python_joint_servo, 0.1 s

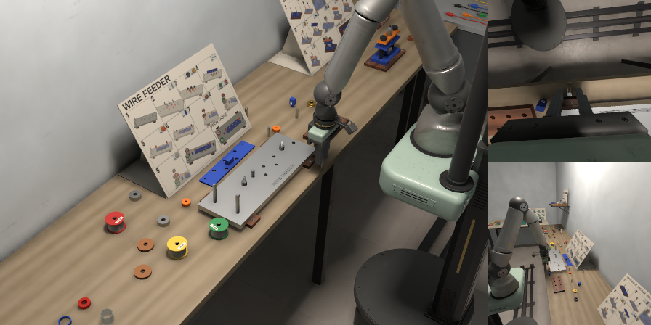R joints -33 22 5 137 -5 21 42, 310 206 42, 0 0 -100, 0 100 0, 26. Torso joints 501. Base. Camera -333 1532 1201, 44 -64 -63, -82 -57 0
arm.servo_j([-0.578, 0.388, 0.081, 2.394, -0.085, 0.364, 0.733])
arm.gripper.move(0.026)
torso.move(0.501)
base.move(0.000, 0.000, 0.000)

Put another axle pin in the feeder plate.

arm.servo_j([-0.586, 0.416, 0.073, 2.396, -0.092, 0.332, 0.740])
